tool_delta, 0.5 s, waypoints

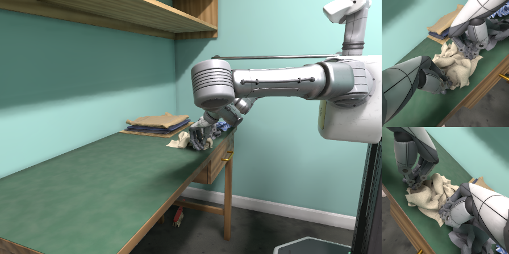R 68 356 1164, -4 100 0, -100 -4 3, 0, tips 18 44 131, 25 50 134, 6 46 132, -11 52 132. L 42 355 1045, 4 100 5, 80 0 -60, 0, tips 19 -53 133, 27 -57 137, 5 -41 129, -11 -51 131. Base. Camera 1171, 0 25 97, 100 1 0

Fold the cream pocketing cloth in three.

R501500497500500500500t504534481i493477487m499493496r500500500 L497501495t505463476i490529485m500501499 B500500500
